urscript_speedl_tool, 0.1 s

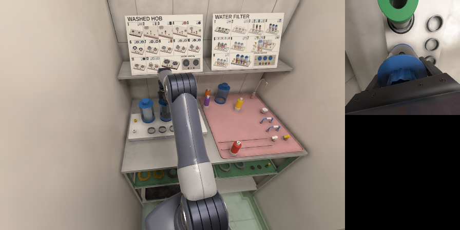R -42 594 687, 0 100 0, 35 0 -94, 92. Base. Camera 738, 0 70 71, 100 0 0

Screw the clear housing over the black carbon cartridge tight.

speedl(in_tool([0.001, 0.000, 0.000, 0.02, -0.08, 2.09]), a=5)
rq_move(61)
set_base([0.000, 0.000, 0.00])
